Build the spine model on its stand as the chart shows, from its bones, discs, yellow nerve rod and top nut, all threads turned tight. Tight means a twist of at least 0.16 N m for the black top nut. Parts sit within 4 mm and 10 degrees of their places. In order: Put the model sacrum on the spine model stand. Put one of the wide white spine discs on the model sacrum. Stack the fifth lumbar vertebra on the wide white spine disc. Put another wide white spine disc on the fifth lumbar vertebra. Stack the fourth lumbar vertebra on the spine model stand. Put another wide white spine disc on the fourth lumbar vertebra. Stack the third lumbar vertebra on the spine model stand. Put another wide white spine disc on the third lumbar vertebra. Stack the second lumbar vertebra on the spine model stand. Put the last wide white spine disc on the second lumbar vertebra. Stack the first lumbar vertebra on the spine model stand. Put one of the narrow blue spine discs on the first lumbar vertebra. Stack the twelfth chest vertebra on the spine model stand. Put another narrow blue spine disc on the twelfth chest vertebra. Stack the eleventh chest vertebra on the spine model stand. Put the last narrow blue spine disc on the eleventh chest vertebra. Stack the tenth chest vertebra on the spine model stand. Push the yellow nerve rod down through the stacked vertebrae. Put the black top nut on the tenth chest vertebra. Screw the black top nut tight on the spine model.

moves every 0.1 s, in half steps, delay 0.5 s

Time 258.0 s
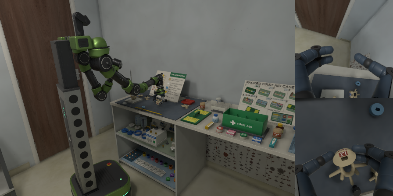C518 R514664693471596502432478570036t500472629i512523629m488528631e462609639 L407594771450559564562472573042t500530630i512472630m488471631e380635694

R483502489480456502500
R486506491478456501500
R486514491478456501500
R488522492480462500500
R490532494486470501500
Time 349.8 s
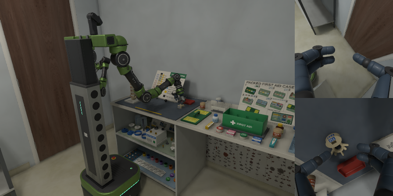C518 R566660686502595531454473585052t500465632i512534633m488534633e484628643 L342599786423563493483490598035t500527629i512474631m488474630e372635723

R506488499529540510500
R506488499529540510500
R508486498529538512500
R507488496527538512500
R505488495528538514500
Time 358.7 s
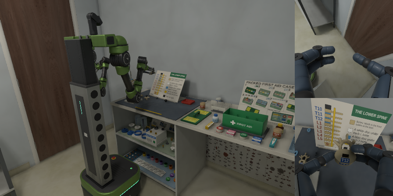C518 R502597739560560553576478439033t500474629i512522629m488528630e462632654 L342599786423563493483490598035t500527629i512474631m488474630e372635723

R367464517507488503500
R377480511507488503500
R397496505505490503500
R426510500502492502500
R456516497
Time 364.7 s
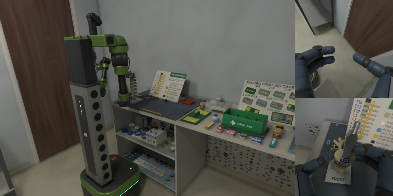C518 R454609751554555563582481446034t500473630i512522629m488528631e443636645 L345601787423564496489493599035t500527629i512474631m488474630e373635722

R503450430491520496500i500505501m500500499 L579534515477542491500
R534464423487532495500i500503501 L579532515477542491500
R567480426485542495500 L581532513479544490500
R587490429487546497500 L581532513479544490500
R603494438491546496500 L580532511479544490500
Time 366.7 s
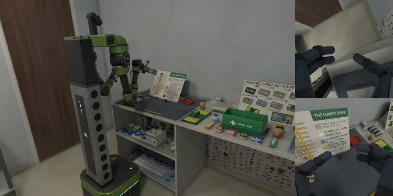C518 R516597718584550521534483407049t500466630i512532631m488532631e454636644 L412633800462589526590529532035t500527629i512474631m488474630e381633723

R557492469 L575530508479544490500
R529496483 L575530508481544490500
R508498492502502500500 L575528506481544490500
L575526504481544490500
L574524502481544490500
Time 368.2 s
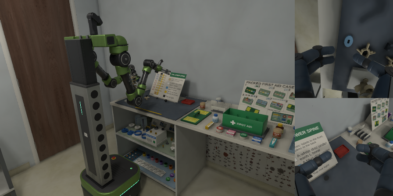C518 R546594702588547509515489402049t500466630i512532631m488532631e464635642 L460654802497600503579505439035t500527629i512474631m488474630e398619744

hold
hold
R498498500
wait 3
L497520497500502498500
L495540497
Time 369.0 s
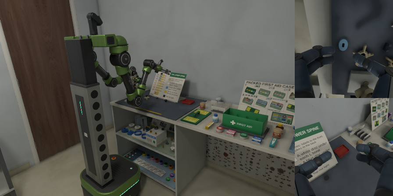C518 R545594702588547509515489402049t500466630i512532631m488532631e464635642 L464659801500600500574500433035t500527629i512474631m488474630e400617745

L493556497
L495560497500502500500
L498556498
L498548498
L498534498
L498522498
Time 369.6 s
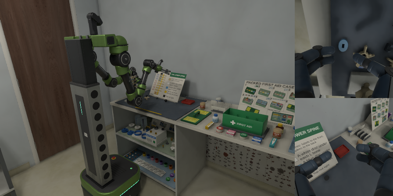C518 R545594703588547509515489402049t500466630i512532631m488532631e464635642 L464662801500600500574500432035t500527629i512474631m488474630e399618744

L498512498
hold
hold
hold
Lt500497501i500504500m500504500
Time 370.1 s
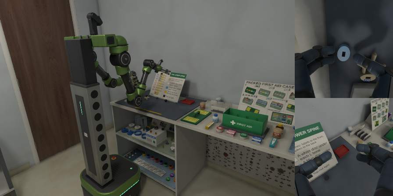C518 R545594703588547509515489402049t500466630i512532631m488532631e464635642 L463673801500600500573500432035t500527629i512474631m488474630e399618744

Lt500490501i500511500m500511500
Lt500499500i500502500m500501500
Lt500496499i500502499m500502499
Lt500497498i500501499m500501499
L498502498t500495499i500503499m500503499
Lm500503500
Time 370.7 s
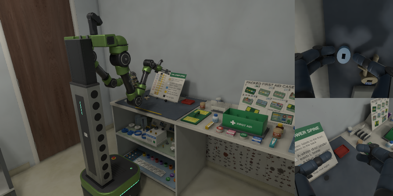C518 R545594702588547509515490402049t500466630i512532631m488532631e464635642 L463674801500600500573499432034t500526629i512475631m488475630e399618744

R498498498 Lt500497500
hold
hold
L498492498
L498480498
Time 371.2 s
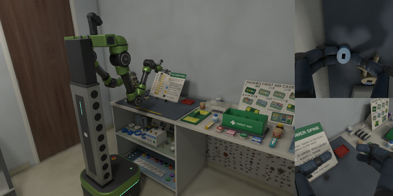C518 R545594703588547509515489402049t500466630i512532631m488532631e464635642 L463674801500600500573499432025t500522628i512480630m488480630e399619744

L503456497
L513430495500498498500
L538410487501496496500
L561400478501494494500
L579396470500492492500
L584396465500490490500
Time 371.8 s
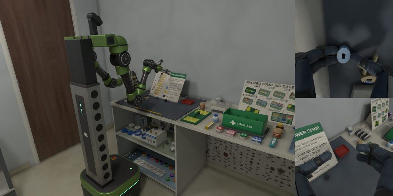C518 R545594703588547509515489402049t500466630i512532631m488532631e464635642 L463673801500600500573500432024t500521629i512480630m488480630e399619744

L580394462497488488500
L572386464497488486500
L556378465498486484500
L540372469498486482500
L520368469500486482500
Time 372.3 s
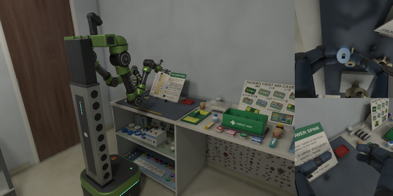C518 R545594703588547509515489402049t500466630i512532631m488532631e464635642 L472656799503600500575498434024t500521629i512480630m488480630e403616744

L502366465500486482500
L489370451504486483500
L483382434504486483500
L484404409507486484500
L487430388507484486500
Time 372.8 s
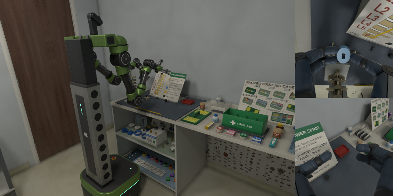C518 R545594703588547509515489402049t500466630i512532631m488532631e464635642 L487630791514599500581488442024t500521629i512480630m488480630e410612744

L496460372508484488500
L501482365506486490500
L504502362504486491500
L508518361500486492500
L511534364499486494500
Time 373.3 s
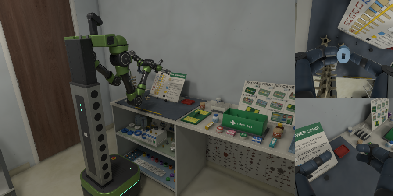C518 R545594703588547509515489402049t500466630i512532631m488532631e464635642 L486605778526596505584480450024t500521629i512480630m488480630e410613742

L515550374495486497500
L524570388492486502500
L532588407489486507500
L542604429489488513500
L544616449489488517500
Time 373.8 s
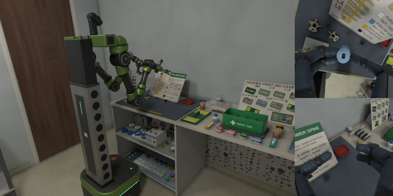C518 R545594702588547509515489402049t500466630i512532631m488532631e464635642 L486603753532594512587476458024t500521629i512480630m488480630e408623725

L544624468490488519500
L542628478490488521500
L536630486490490521500
L531634491490490521500
L523634493490492519500
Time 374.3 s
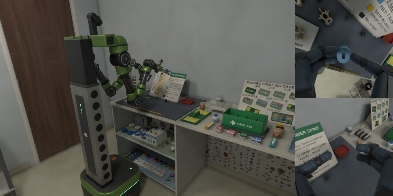C518 R545594702588547509515490402049t500466630i512532631m488532631e464635642 L493620730527596509592477469024t500521629i512480630m488480630e402630710

L516630497492492518500
L508614498493494514500
L502594500496496511500
L498572498497496507500
L498554498
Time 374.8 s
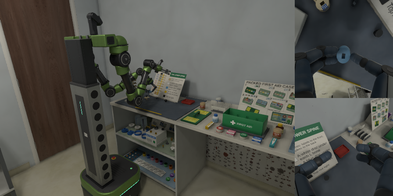C518 R545594702588547509515490402049t500466630i512532631m488532631e464635642 L501648726511599504597490478024t500521629i512480630m488480630e402630707

L496538499
L498526500500500500500
hold
L498506500t500497498i500501500m500503498
hold
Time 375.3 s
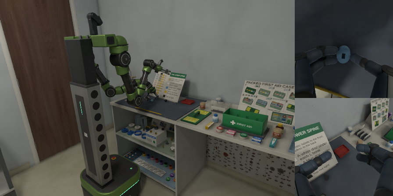C518 R545594702588547509515490402049t500466630i512532631m488532631e464635642 L502669725501600500598499482024t500521629i512480630m488480630e402630707

hold
hold
R509498477500506500500 Lt500498499m500502499
R522498452500512500500 Lt500499500i500501500m500501500
R538498424500520500500 Lt500501500i500499500m500499500
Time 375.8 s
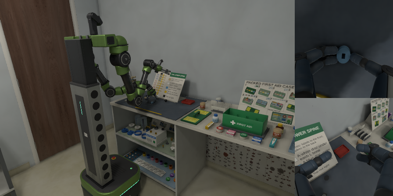C518 R545594702588547509515490402049t500466630i512532631m488532631e464635642 L502674725501600500598499483023t500521629i512480630m488480630e402630707

R548500403500524500500 L498496498t500502500i500498500m500498500
R556500391500528498500 L498490498t500504500i500496500m500496500
R557500387500530498500 L498478498t500505500i500495500m500495500
R557498387500530498500 L498452498504502499500i500495500m500495500
R555496387500530500500 L498430498508504498500t500503501
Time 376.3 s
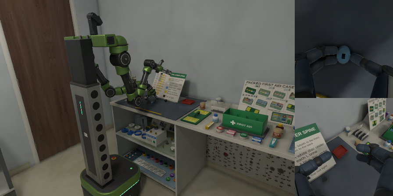C518 R548594698588547505511490401049t500466630i512532631m488532631e464635641 L502674725501600500598499483024t500521628i512480631m488480630e402630707

R555496387500530500500 L497434495517512494500
R553498388500530500500 L496452493527518492500
R547498399500526500500 L493474489535522490500t500501500
R537498416500522500500 L493486489537522490500
R521498446 L492492490537524490500
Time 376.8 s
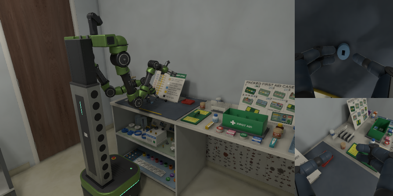C518 R558594678588547490494490401049t500466630i512532631m488532631e466635636 L502671725501600500598499482034t500526629i512475631m488475630e402630707

R508498474 L492492492538524487500
L492492490538524487500
R498496498498502498500 L492490490538524487500
L491488488539522489500
L492488490539522489500
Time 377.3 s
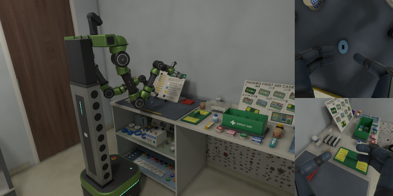C518 R569594655584547473475490404049t500466630i512532631m488532631e470635633 L502662724507598518596498471037t500528629i512473631m488473630e399632703

L492488490539524489500
L492488492537524490500
L492490492537524490500
L492488490537524490500
L490486490539524489500
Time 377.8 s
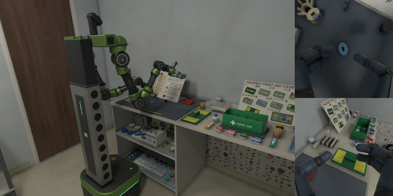C518 R571594652583547470472489405049t500466630i512532631m488532631e471635632 L501659722522587544588501453038t500528629i512473631m488473630e391635699

L487484487539524489500
L487484489539522489500
L488488490537522490500
L496508499531518491500
L502526508523514493500
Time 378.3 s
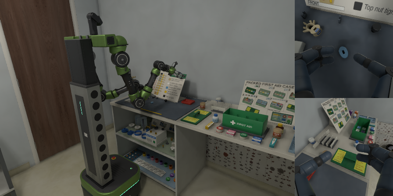C518 R571594652583546470472489405049t500466630i512532631m488532631e471635632 L500657721535573559580509441038t500528629i512473631m488473630e383637697

L504528509513508495500
L502516508
hold
hold
hold
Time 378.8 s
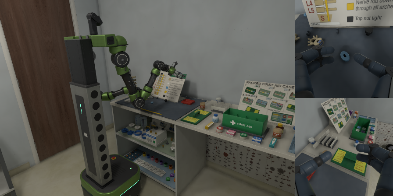C518 R571594652583546470472489405049t500466630i512532631m488532631e471635632 L499655719551551569570521432038t500528629i512473631m488473630e373638696

hold
hold
R496498501
L498498500
hold
R496498501
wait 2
L502516510502500500500
L509534521
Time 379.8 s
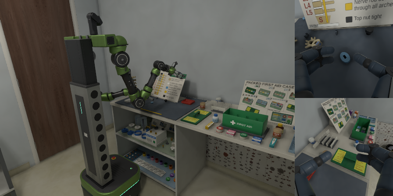C518 R571594652583547470472489405049t500466630i512532631m488532631e471635632 L500658721554547570569522431038t500528629i512473631m488473630e372638697

L514548528
L518552527
L515548523500502498500
L512542518
L507530513
L504520509
L501510506500500500500
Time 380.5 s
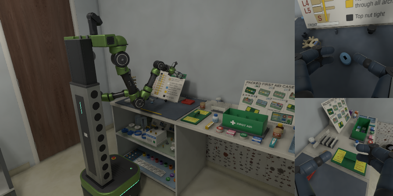C518 R571594652583547470472489405049t500466630i512532631m488532631e471635632 L501663723554547570569523432038t500528629i512473631m488473630e373638697

hold
hold
hold
Lt500492501i500505500m500508501
Lt500490501m500510501
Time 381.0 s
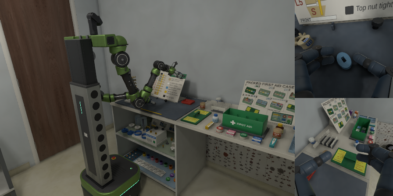C518 R571594652583547470472489405049t500466630i512532631m488532631e471635632 L504671727555547570569522431038t500528629i512473631m488473630e375638697

Lt500496500i500505500m500505500
Li500505500m500501500
Li500505500
Lt500499500i500500499
Lt500496499i500500499m500503499
Lt500494498i500501499m500504498
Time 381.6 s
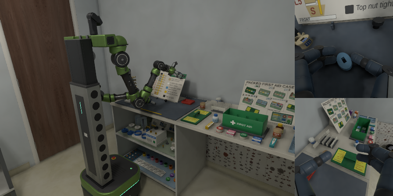C518 R571594652583547470472489405049t500466630i512532631m488532631e471635632 L504671728555547570569522431026t500521630i512477631m488479631e375638697

Lt500494497m500505498
Li500502499
Li500502499m500507497
Lt500496499m500507498
hold
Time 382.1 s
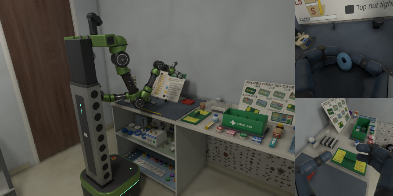C518 R571594652583546470472489405049t500466630i512532631m488532631e471635632 L504671728554547570569523431025t500521629i512480630m488479631e376638697

Lm500506498
hold
hold
L498492500
L498482500
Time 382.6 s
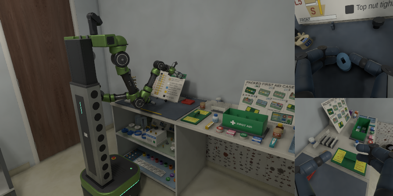C518 R571594652583546470472489405049t500466630i512532631m488532631e471635632 L504672728554547570569523431021t500519628i512483629m488479631e376638697

L498458500t500497499m500507497
L499436504500498500500t500499500i500499501m500506498
L497410515502494500500m500505498
L496392528506490501500t500499500
L488382539509484502500
L482382549511478502500
L475382553511474502500
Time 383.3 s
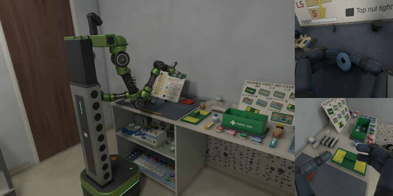C518 R571594652583547470472489405049t500466630i512532631m488532631e471635632 L504669728554547570569523431021t500519628i512483629m488478631e375638697

L471384554509470502500m500505498
L464384551509468502500t500497499
L459384548508468500500i500501500m500506498
L454384541508466500500t500496498m500506497
L451384536506466501500t500495498i500501499m500507497
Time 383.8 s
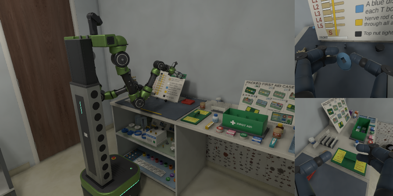C518 R571594652583546470472489405049t500466630i512532631m488532631e471635632 L503648734549544575574526437023t500520629i512482630m488479631e379638698

L447382530504464499500i500501499
L446382524503464497500
L443384521503464495500i500501500
L440384517501464496500
L432390515499462496500
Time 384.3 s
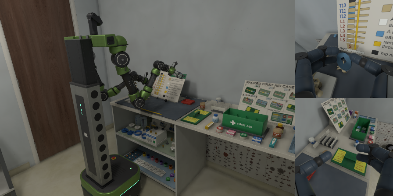C518 R571594652583546470472489405049t500466630i512532631m488532631e471635632 L495622745528539587586530458022t500520629i512483630m488479631e387636698

L423396513497460495500
L410410512497458495500
L399424508494456493500
L392444504492454493500
L391466500489456494500
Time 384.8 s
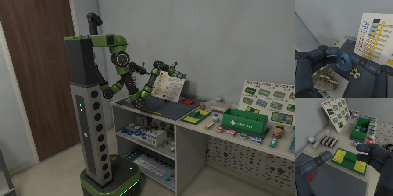C518 R571594652583546470472489405049t500466630i512532631m488532631e471635632 L483597751507538592594529482021t500520629i512484629m488479631e400632699

L407494496489462494500
L429514493491472496500
L456524495495482497500
L477522497i500499500
L489514498t500498500i500498501m500505498
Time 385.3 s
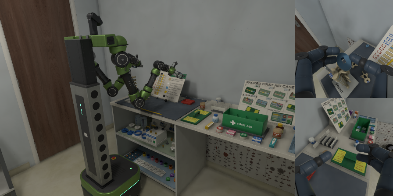C518 R571594652583546470472489405049t500466630i512532631m488532631e471635632 L464581753481542589597524510021t500520629i512484629m488479631e411627699

Lt500499500
hold
Lt500498499
hold
hold
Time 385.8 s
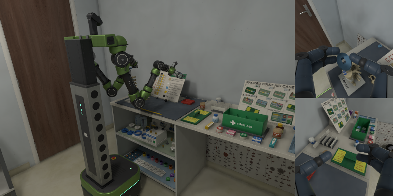C518 R571594652583547470472489405049t500466630i512532631m488532631e471635632 L452584752468547583594523524021t500520629i512484629m488479631e409627699

L496502501500496500500
L496506501498492500500
L494508499498490500500
L496508499
L496508499
L496510501
L496512501
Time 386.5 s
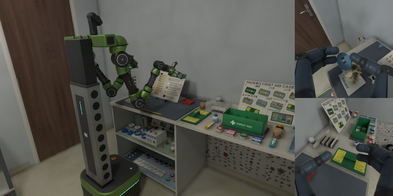C518 R571594652583546470472489405049t500466630i512532631m488532631e471635632 L452585752467547582594523525023t500521630i512482630m488479631e408628699

L496514501
L496514499
L498514498
L498512498
L498512500
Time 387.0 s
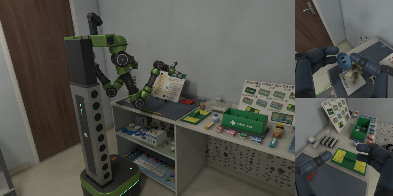C518 R571594652583547470472489405049t500466630i512532631m488532631e471635632 L452587752464547580593523528023t500521630i512482630m488479631e408628699

L496512501
L496512501
L496510499
hold
hold
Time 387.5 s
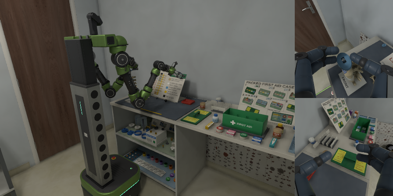C518 R571594652583547470472489405049t500466630i512532631m488532631e471635632 L452589752464547580593523528023t500521630i512482630m488479631e405629699

hold
L498512500
L498528500
L496544501
L496552501
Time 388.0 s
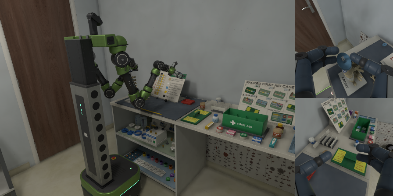C518 R571594652583547470472489405049t500466630i512532631m488532631e471635632 L451592752464547580593523528023t500521630i512482630m488479631e403630699

L496550499
L496542499
L498532498
L498520500
hold
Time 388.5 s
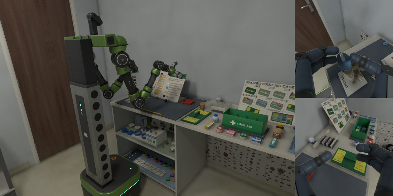C518 R571594652583547470472489405049t500466630i512532631m488532631e471635632 L452596752464547580593523528023t500521630i512482630m488479631e400632699

hold
hold
hold
R485506516500490500500m500500501 Lt500499499m500502499
R474516532498478500500 Lt500501500m500501500
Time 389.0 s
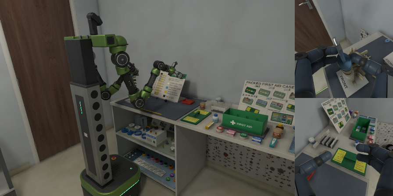C518 R571594652583547470472489405049t500466630i512532631m488532631e471635632 L451604752464547580593523528023t500521630i512482630m488479631e394634698

R460528550497466503500 Lt500502500i500498500m500498500
R452534562495460503500 L498498498t500503500i500497500m500497500
R448538569493456504500 L499494494t500504500i500495500m500496500
R447538573493452504500 L503484485t500506500i500493500m500494500
R447538575493452504500 L506462470500496498500m500497500
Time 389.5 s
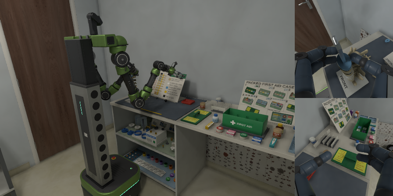C518 R570595653584547472474489404049t500466630i512532631m488533631e470635632 L451605752464547580593523528023t500521630i512482630m488479631e393634698

R447538575495452503500 L508442461499490494500i500495501
R447538573495452503500 L495436479500478490500
R445540574495452503500 L479442505499468486500
R442540572493452504500 L462454533498460484500
R442542572495452503500 L450464550498456482500
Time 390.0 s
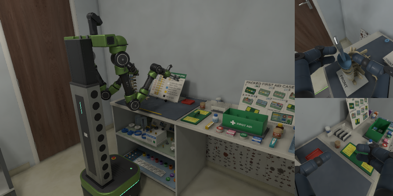C518 R561602667588548496504484401049t500466630i512532631m488533632e461637629 L452603750464547580593523528034t500527630i512477630m488474631e394634698

R440542571495452503500 L442474560500456484500
R440542571497452503500 L433480566503456485500
R440542569497450503500 L422492575504456489500
R439544567498450502500 L412502581503458493500
R439544567499450504500 L404516583502462500500
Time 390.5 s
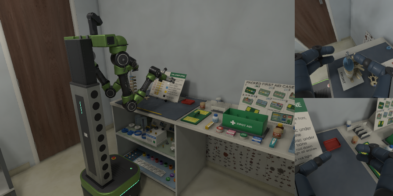C518 R551610682584550520534480408049t500466630i512532631m488533632e454638626 L450593749455551574589517543038t500529630i512473631m488473631e406629698

R439546567499452504500 L399524582499468506500
R441544566499452504500 L396530574498474511500
R441546566498452502500 L390534569498478511500
R443546566500452502500 L387532562498480511500
R443546568500452502500 L381528555498480509500
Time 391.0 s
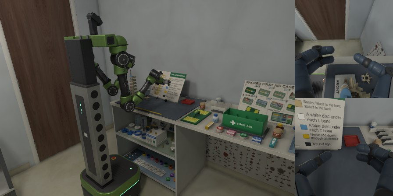C518 R538620699570553548566478428049t500466630i512532631m488533632e450639625 L434590764438556555570508571038t500529630i512473631m488473631e408627707

R443546568498452502500 L377520548497478507500
R443544568498450500500 L374512542499476504500
R445544566498450500500 L372504535500474502500
R445542566498452500500 L371498527504472499500
R445540566498452500500 L369492519505472497500
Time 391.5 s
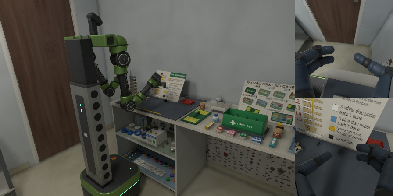C518 R526629712551554567585479452049t500466630i512532631m488533632e451639626 L414596779426552543556513582038t500529630i512473631m488473631e397631714

R443540564498452500500 L368490515505470497500
R440540563498452500500 L367488511505470497500
R438540563498452502500 L367488509505470497500
R436542563498452502500 L366490507508472498500
R434546564498452502500 L368492507506472499500
